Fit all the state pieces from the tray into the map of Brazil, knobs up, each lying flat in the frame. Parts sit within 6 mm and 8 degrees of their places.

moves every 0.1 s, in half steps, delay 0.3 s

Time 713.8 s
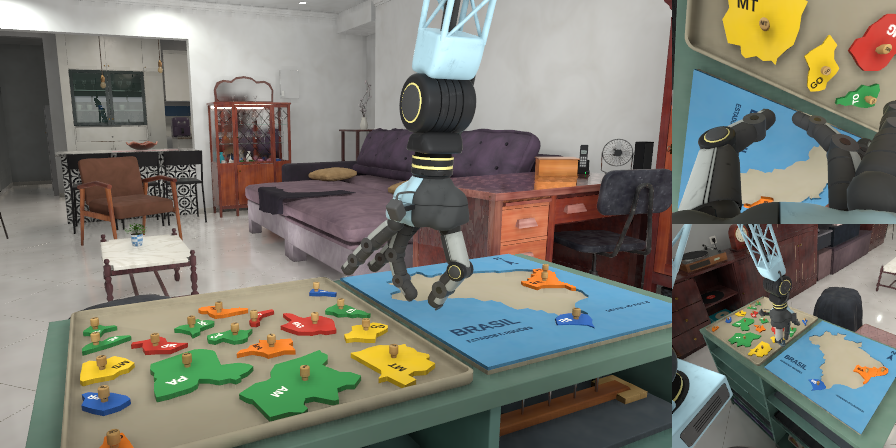C511 R533564442496600504426494568022t500476675i530625657m500521678r470618663e557388399

R425500437500534500500r500505496e454498459
R418500428500538500500r500506495e448500450
R419500431500538500500e451502449
R419498431500538500500r500505496e452504452
R417500430500536500500r500505496e456504453
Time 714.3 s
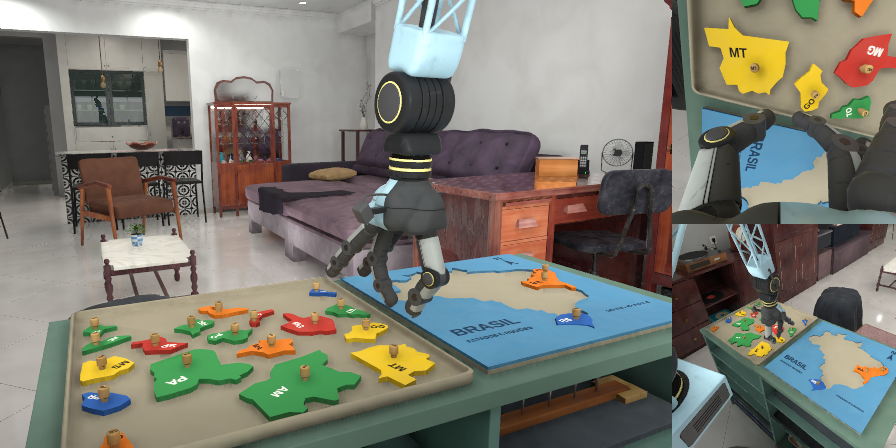C511 R522564433496600504439494579022t500476675i530625657m500521678r470617664e552388394

R418500433500536500500r500505496e455508450
R422500434498538499500r500503497
R422500434500538500500
R419500431500536500500
R417498430499536502500
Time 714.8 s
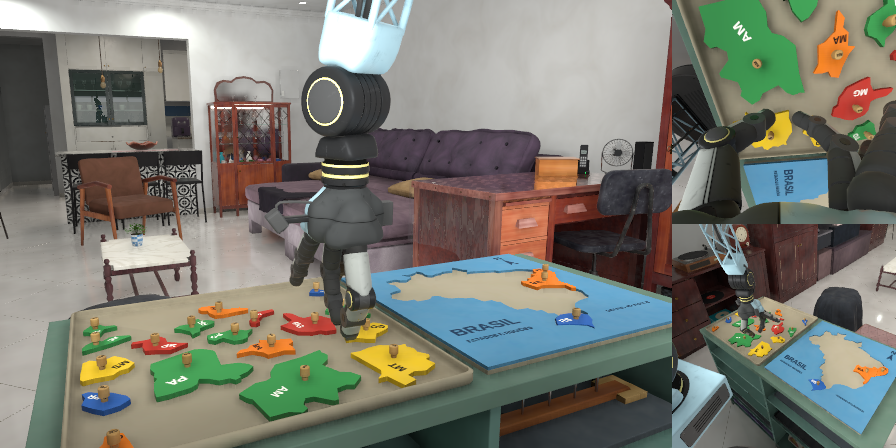C511 R498564413499600505474495596022t500476675i530625657m500521678r470623659e536390377

R418498433499538502500
R418500433500538500500
R417500430500536500500
R419500431500536500500
R419502431500538500500
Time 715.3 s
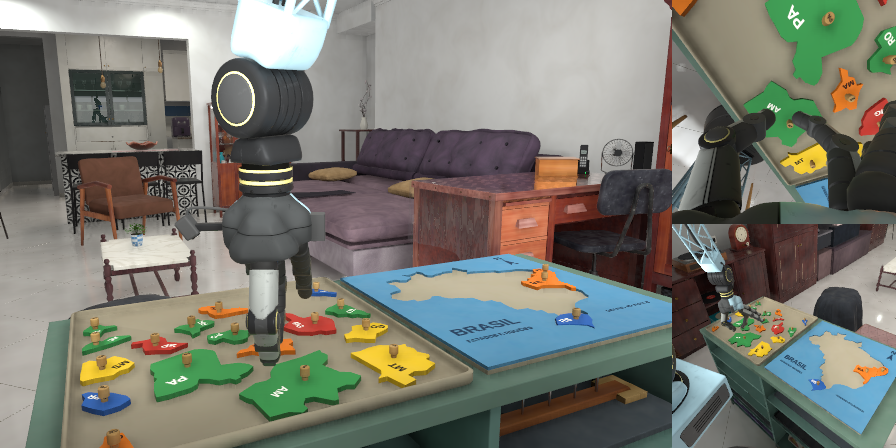C511 R478564396500600505506495600022t500476675i530625657m500521678r470624657e525393360

R419506431502538501500
R422508434502536501500
R431512441500536500500
R442514452499532502500
R460512467499526502500
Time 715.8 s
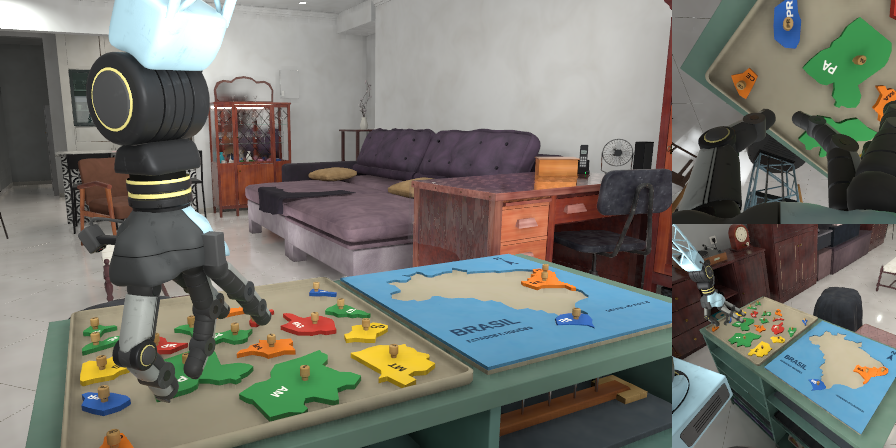C511 R454565376503600505543494590022t500476675i530625657m500521678r470624657e511403335

R477508480499518502500
R489504495
R499502497500502500500
hold
hold
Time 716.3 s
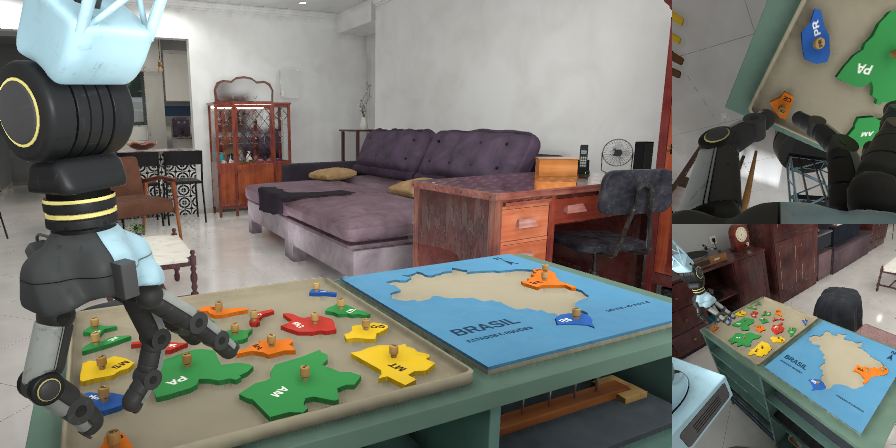C511 R444567368503600504561495579022t500476675i530625657m500521678r470624657e507409327

hold
R501512503
R502524501
R500526500
R500520500
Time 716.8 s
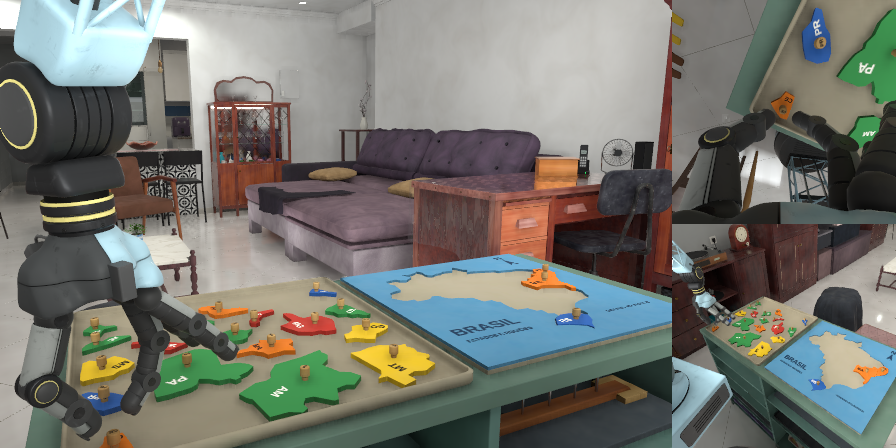C511 R444568368503600504561494579022t500476675i530625657m500521678r470624657e506410327

R500512500
R499504502
hold
hold
Rm500499500
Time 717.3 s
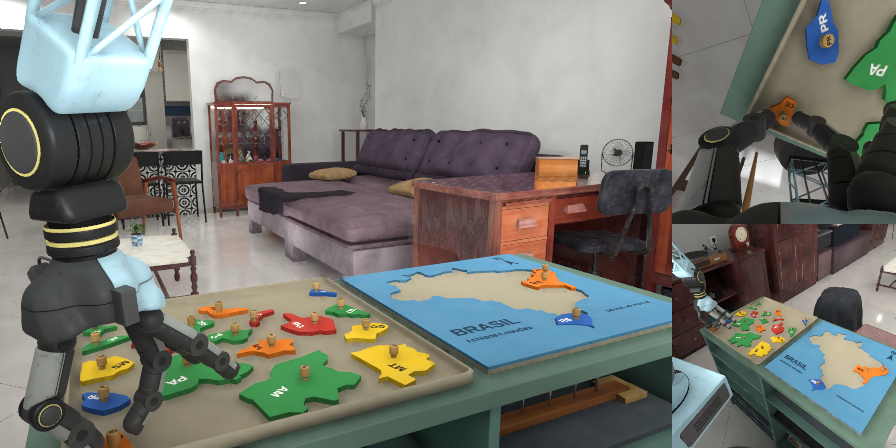C511 R444573368503600504561494579022t500476675i530625657m500521678r470624657e504413328

Rt500504500m500496500
hold
Rm500496500
Rt500504500m500496500
Rt500504500m500496500
Rm500496500
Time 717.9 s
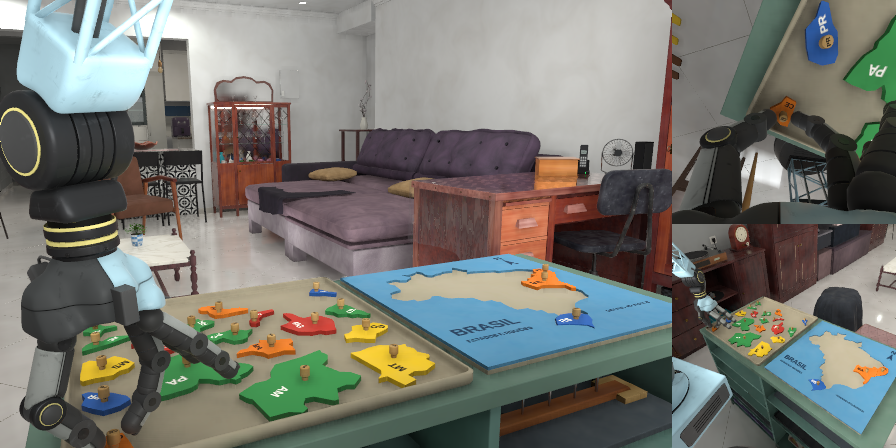C511 R444573368503600504561494579016t500479675i530625657m500518678r470624657e504413328

Rt500504500
Rt500503499i500498502m500494498r500499501
Rt500506497i500493506m500488495r500493506
R500498500t500509496i500493506m500483492
R500484500i500492506r500492506
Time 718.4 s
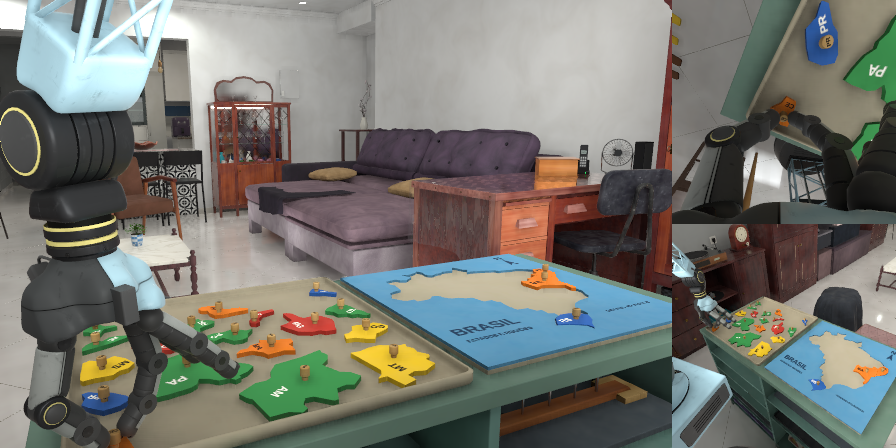C511 R444573368503600504561494579009t500483676i530625657m500515678r470624657e504413328

R502468501t500510496i500492506m500484493r500492506
R508458507500492500500i500492506r500492506
R516458516500484500500i500492505r500492505
R534466532500474500500i500492505r500492505
R552478550500466500500i500492505r500492505
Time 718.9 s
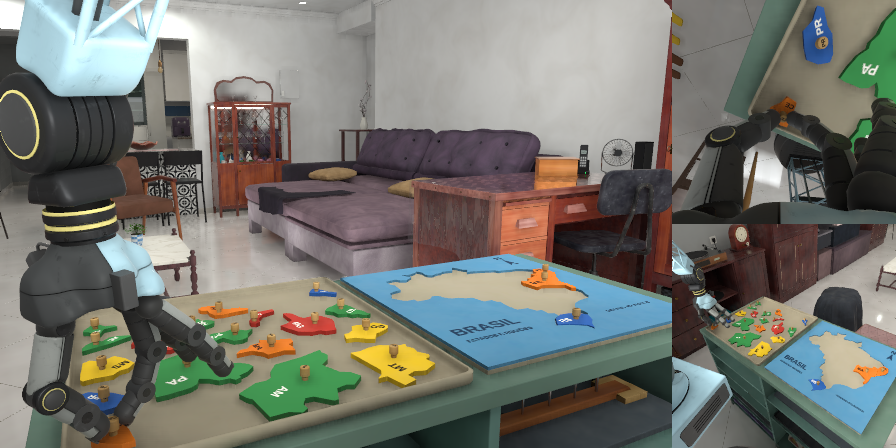C511 R445567368503600505559495580006t500483675i530613666m500513677r470613666e507409328

R564490564500462500500i500492505r500492505
R571496568498462499500i500492505r500492504
R572498571498462499500
R574500571500462500500
R574500571501462498500i500499500r500496502
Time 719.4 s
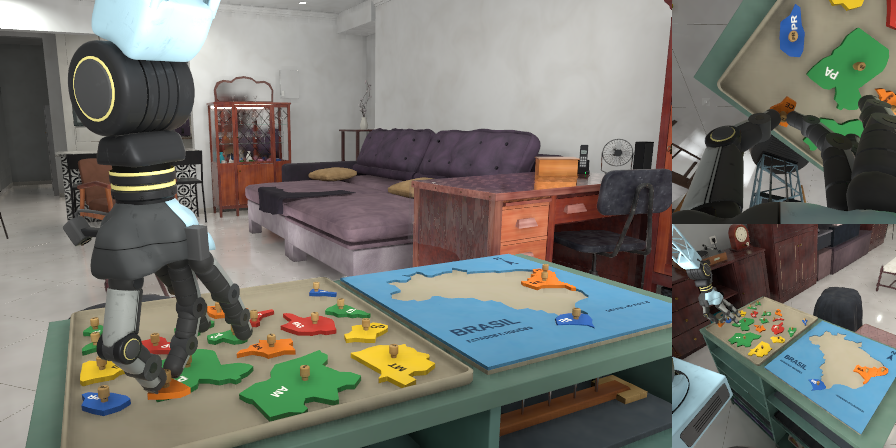C511 R456562380501600505536495593006t500483675i530602673m500513677r470602673e513401337

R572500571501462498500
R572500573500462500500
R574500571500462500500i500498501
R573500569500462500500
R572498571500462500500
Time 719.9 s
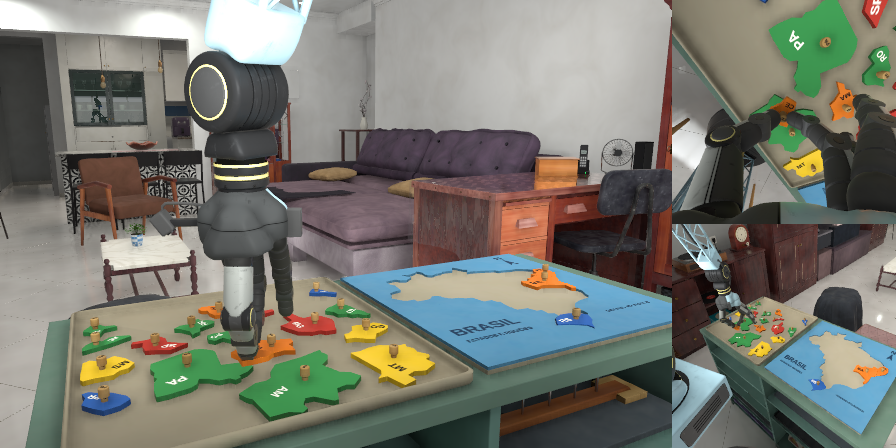C511 R476562399500600505500495600006t500483675i530598675m500513677r470595676e522394357

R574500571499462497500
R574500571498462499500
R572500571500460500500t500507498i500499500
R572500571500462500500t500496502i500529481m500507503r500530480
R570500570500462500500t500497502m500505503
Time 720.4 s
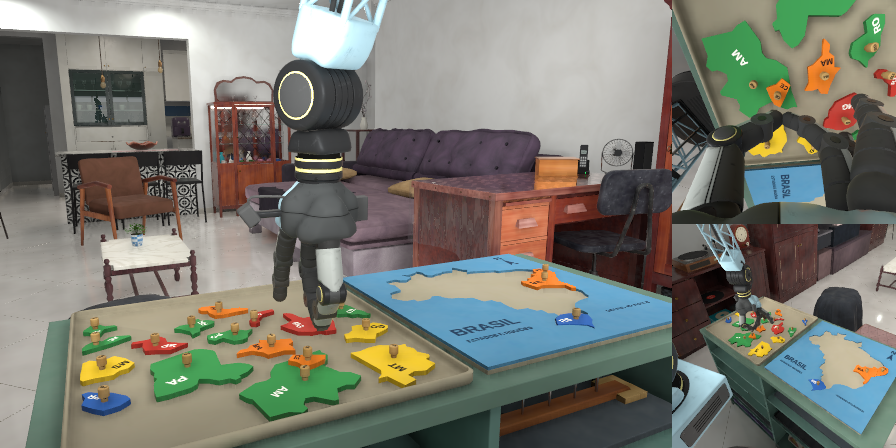C511 R497562420498600504461495592000t500487674i530596676m500506674r470594677e539390382

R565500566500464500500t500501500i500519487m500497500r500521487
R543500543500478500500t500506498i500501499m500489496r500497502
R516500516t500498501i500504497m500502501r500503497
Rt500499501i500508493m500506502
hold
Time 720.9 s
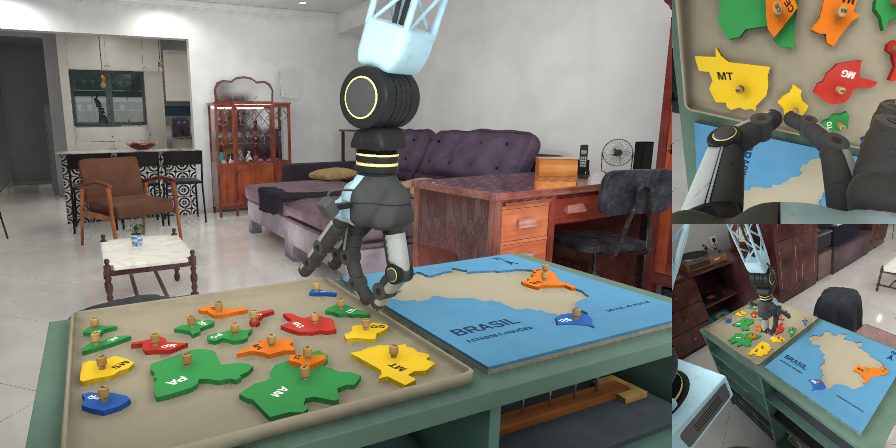C511 R514562437496600503434495575000t500486675i530618663m500507676r470620661e554389398

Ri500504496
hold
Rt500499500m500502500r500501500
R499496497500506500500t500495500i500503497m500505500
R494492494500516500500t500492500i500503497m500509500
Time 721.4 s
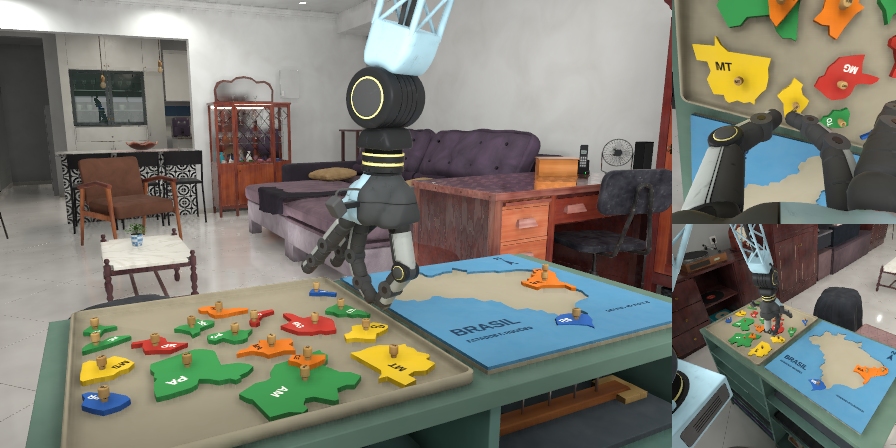C511 R514562437496600504434495575003t500485676i530623659m500512678r470624657e554389398

R487492488500526500500
R481494481500534500500t500495500
R476498476500538500500
R473498473500538500500i500503497
R471500472500538500500
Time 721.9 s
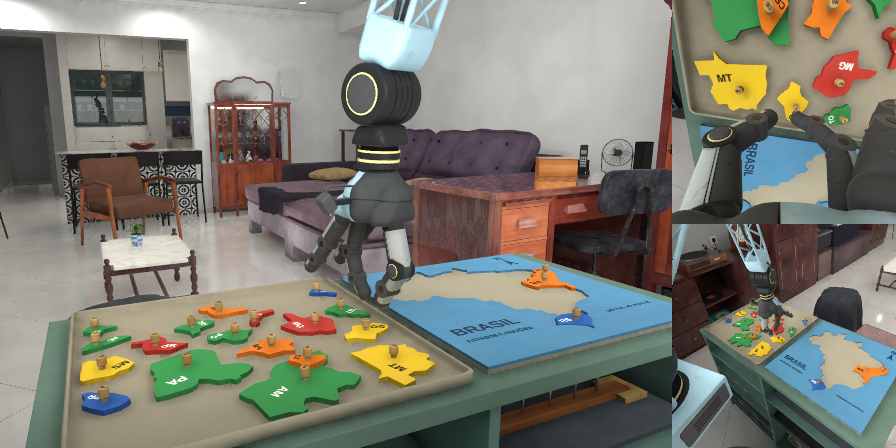C511 R512561434497600504449495586019t500478676i530621661m500521678r470625657e551388393

R471500472500538500500
R472500470500538500500i500503497
R472500470500538500500
R473500471500538500500i500503497
R473500473501536498500i500503497
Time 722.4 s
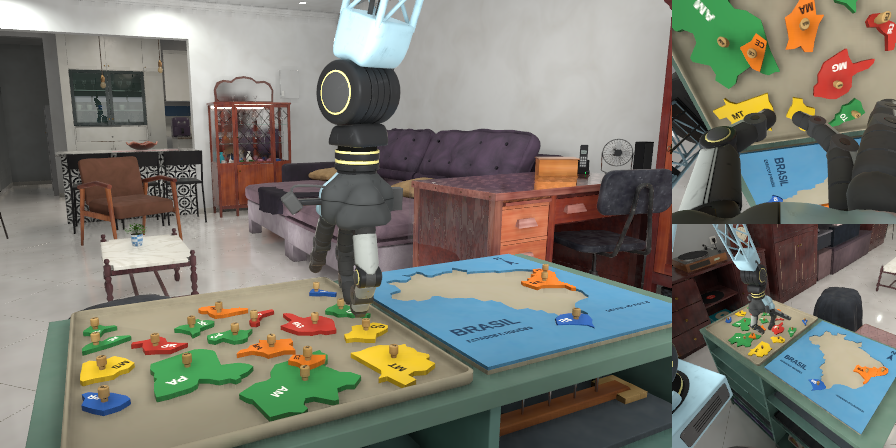C511 R505561428498600505479495598021t500477676i530619662m500521678r470625657e543389385

R471500472501536498500i500503497
R471500472500538500500i500503497
R473500473500538500500i500504496
R473502473502538501500
R473506473502536501500i500506495
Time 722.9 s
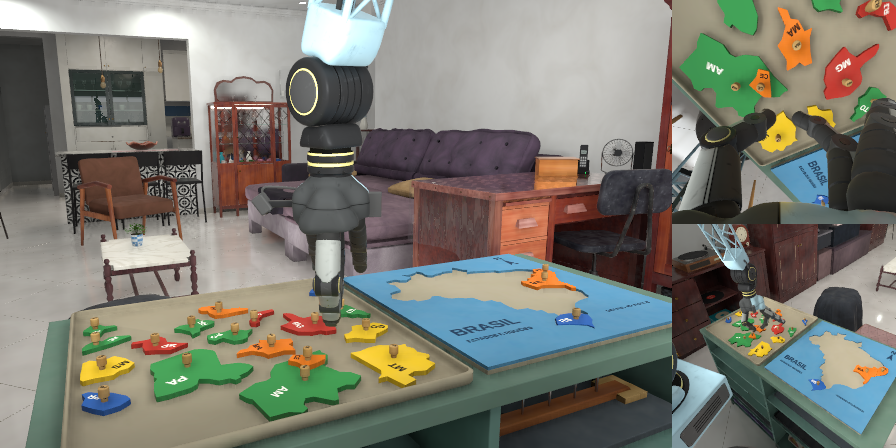C511 R497561419501600505518495598021t500477676i530616664m500521678r470625657e532390372

R476512476500534500500
R484514484500530500500
R488512490500524500500i500505496
R495506494500514500500i500505496
Ri500505496
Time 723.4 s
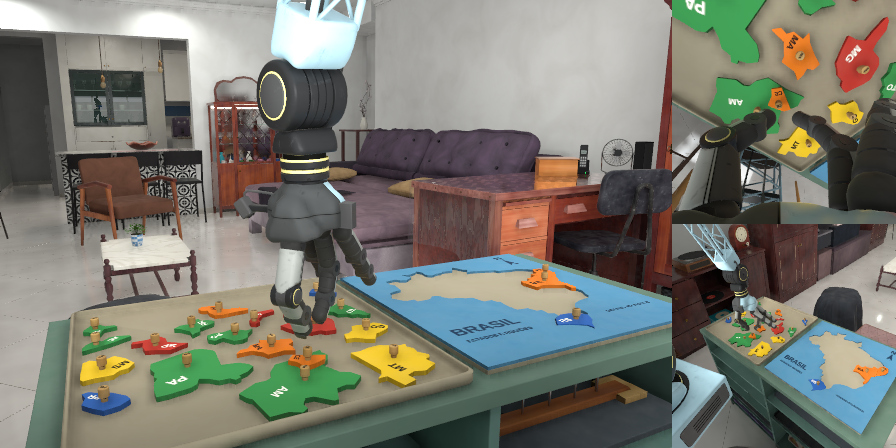C511 R491563413502600505549494587021t500477676i530618663m500521678r470625657e525394363

R500500500i500504496
Ri500503497
hold
R502516501
R501536503
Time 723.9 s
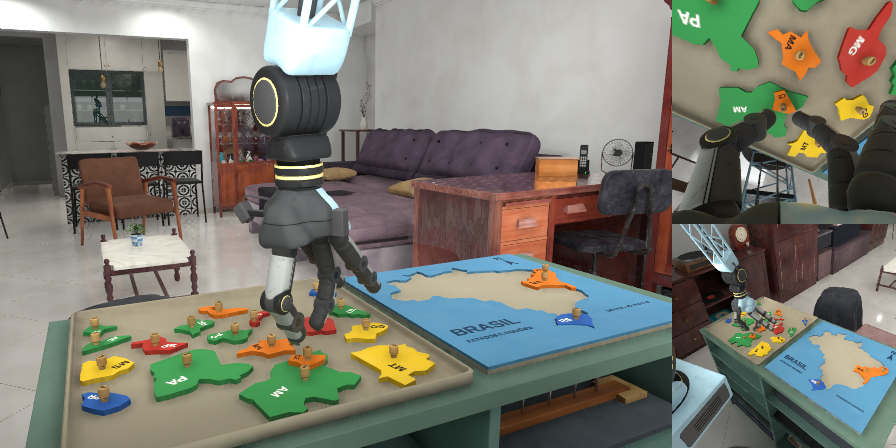C511 R490564412503600505554494584021t500477676i530623658m500521678r470625657e523395362

R499540504
R501528503
R503514499
hold
hold
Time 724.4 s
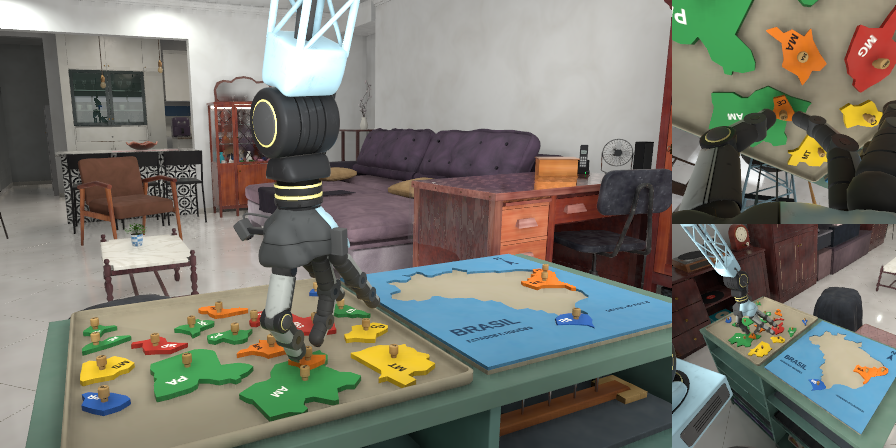C511 R490571413503600505554494584021t500477676i530624657m500521678r470625657e520399365

hold
Rt500502500m500498500
Rt500505500m500496500
Rm500496500
Rt500505500m500496500
Rt500505500m500496500
Rm500496500
